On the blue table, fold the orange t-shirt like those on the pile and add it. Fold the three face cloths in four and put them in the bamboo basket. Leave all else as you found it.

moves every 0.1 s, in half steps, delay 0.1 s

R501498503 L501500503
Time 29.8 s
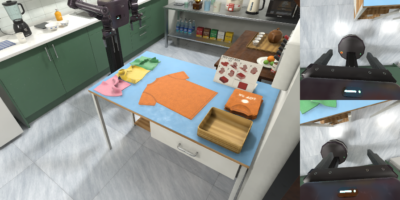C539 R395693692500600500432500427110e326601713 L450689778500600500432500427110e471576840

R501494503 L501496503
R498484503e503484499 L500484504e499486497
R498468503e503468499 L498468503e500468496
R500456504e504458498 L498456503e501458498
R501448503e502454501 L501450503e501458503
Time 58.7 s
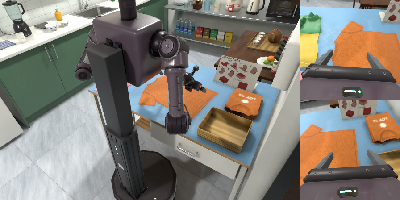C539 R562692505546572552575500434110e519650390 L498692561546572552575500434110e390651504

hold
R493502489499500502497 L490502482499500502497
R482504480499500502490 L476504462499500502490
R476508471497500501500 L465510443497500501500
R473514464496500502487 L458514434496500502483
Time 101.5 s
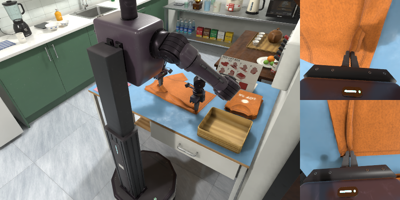C539 R563730497500600499566500575003e576637428 L507727566500600500434500425004e441624575

R502504501 L506518506
R500502500 L502512504
L501504503
R498500499
hold
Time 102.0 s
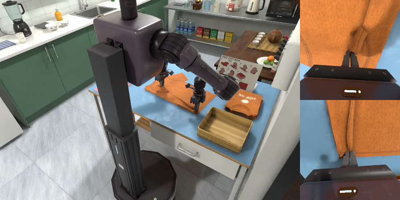C539 R564732498500600500566500575003e576637428 L509732568500600500434500425004e444626574

hold
R498500499
hold
hold
R497500498
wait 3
R503500502 L502500504
R506502506502500501509 L507502507500500500508
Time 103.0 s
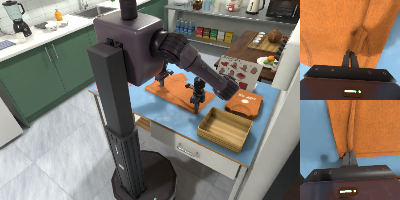C539 R564732498500600500566500575003e576637428 L509732568500600500434500425004e444626574

R506502506 L507502507
R504500505500500500521 L506500506500500500520
R504500505 L505500508
R505500508501500498520 L505500508501500498526
R505498508 L504500505
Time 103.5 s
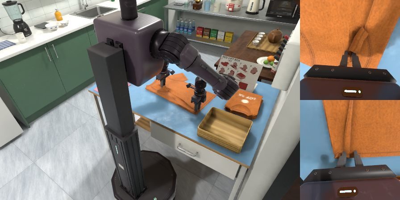C539 R566732500500600500566500575029e576637429 L511732571500600500434500425020e446626574

R505498508 L503498507
R506498509 L506498509
R506498509 L508498510
R508498510 L510500511
R510500511 L512500515
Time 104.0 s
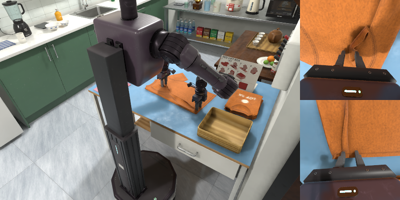C539 R568732503500600500566500575029e576638432 L513732574500600500434500425030e448626573

R513500513 L516500517
R514500516 L516500519
R513500517 L520500522
R513500517 L520500524
R516500517 L520500524
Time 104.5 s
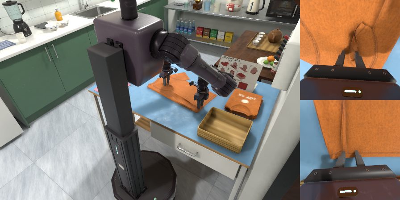C539 R572733507500600500566500575030e576638435 L518733579500600500434500425030e453625572

R516498517 L519500523
R516498517 L519498523
R514496516 L518496520
R512484515 L513484517
R510468514 L510468514
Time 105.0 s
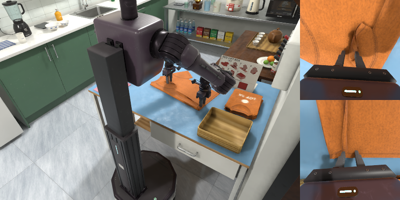C539 R576732511500600500566500575029e576637440 L524732585500600500434500425030e461625569

R508454510 L506454509
R504450505 L504450505
R501466503 L501466503
hold
hold
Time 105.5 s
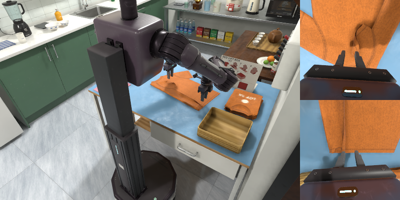C539 R578723514500600500566500575029e578635441 L526723587501600500434500425030e460621572

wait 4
L497498498
R498498499
L497498498
hold
hold
B502500500
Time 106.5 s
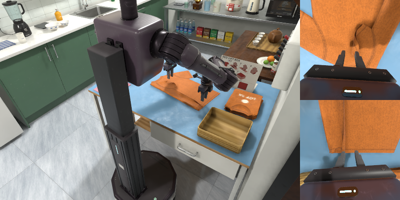C539 R578723514500600500566500575029e578635441 L526723587500600500434500425030e460621572

B510500500
B521499500
B530499500
B535499500
B537499500
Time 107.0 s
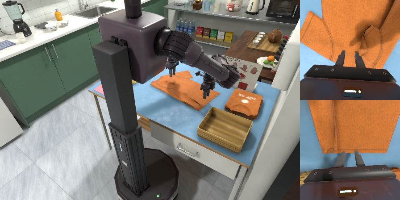C539 R586723523500600500566500575029e586635451 L534723596500600500434500425030e469621580

R495496497 B536498500
B530498500
B521499500
B511500500
hold
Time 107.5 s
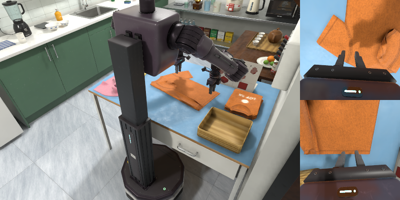C539 R596723533500600500566500575029e596635460 L544723606500600500434500425030e478621591

hold
hold
hold
hold
hold
